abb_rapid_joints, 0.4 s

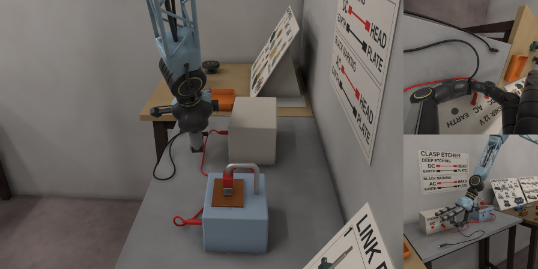R joints 18 57 39 120 -10 -4 -67, 629 287 55, 18 54 -82, 14 81 57, 4, tips 0 -17 158, 30 122 160, 0 10 160, -30 126 155. Torso joints 579. Camera 502 -650 547, 13 88 -46, 99 -17 -5
MoveAbsJ [18.0,57.0,38.9,120.1,-9.6,-3.5,-67.3], vmax, fine, tool0;
g_MoveTo 4.1;
Set_thumb [0.0,-17.1,157.5];
Set_index [30.3,121.6,159.8];
Set_middle [0.0,10.3,159.9];
Set_ring [-30.3,126.4,155.4];
Set_torso [579.4];

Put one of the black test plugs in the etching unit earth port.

MoveAbsJ [24.7,62.1,43.7,120.4,-9.2,-4.9,-65.6], vmax, fine, tool0;
g_MoveTo 0.0;
Set_thumb [0.0,-14.3,156.4];
Set_index [30.3,123.7,158.3];
Set_middle [0.0,5.3,157.2];
Set_ring [-30.3,125.7,156.1];
